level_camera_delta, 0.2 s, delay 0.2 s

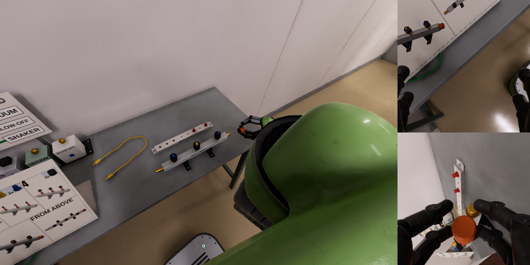R 227 650 537, -86 43 26, 29 86 -43, 24, tips 19 -20 146, 18 20 147, -18 22 147, -18 -21 147. L -535 643 -84, -3 79 61, 97 18 -19, 126, tips 18 74 147, 18 -74 147, -18 -74 147, -18 74 147. Base. Head -37 52. Camera 753, 0 79 62, 100 0 0

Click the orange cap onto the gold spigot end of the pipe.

R502522500496501501501t500500501i500501500m500489497r500512496 L499500500 B500500500
